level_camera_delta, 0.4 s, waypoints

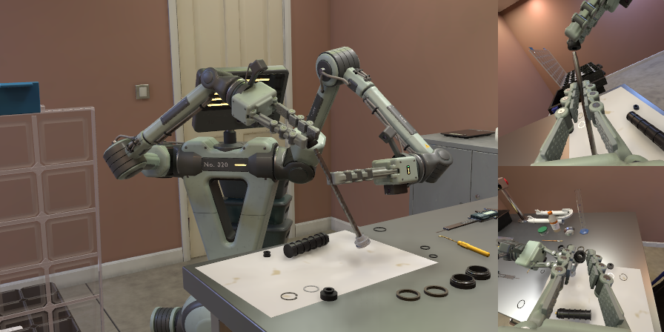R 101 141 1039, 68 42 -59, -73 34 -59, 23. L 166 227 1036, -90 -1 -43, -42 21 88, 9. Camera 402, -1 19 98, 100 3 0

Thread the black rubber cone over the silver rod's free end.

R505507497500500500499 L500500500500500500491
